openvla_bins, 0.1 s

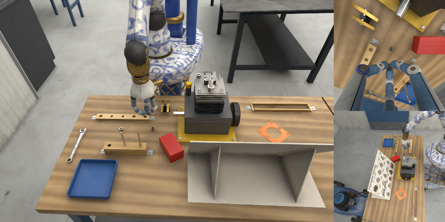R -80 0 856, 5 71 70, -6 70 -71, 8, tips 0 -11 146, 10 5 146, -11 7 146. Base. Camera 1450, -4 -71 -70

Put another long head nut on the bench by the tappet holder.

115 136 138 128 128 128 0 128 128 128 128 128 128 128 128 128 128 128 128
